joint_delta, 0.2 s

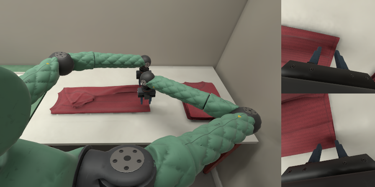R joints 63 64 -76 119 -106 86 52, 644 -331 865, 0 1 -100, 4 -100 -1, 44. L joints 88 -10 -107 57 97 -74 -111, 832 -321 859, 0 0 -100, 4 -100 0, 44. Torso joints 685. Base. Camera -12 -269 1625, 70 -3 -72, -2 -100 2

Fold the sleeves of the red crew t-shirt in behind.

R496499498497496496499500 L496498499495498501498500 B500500500
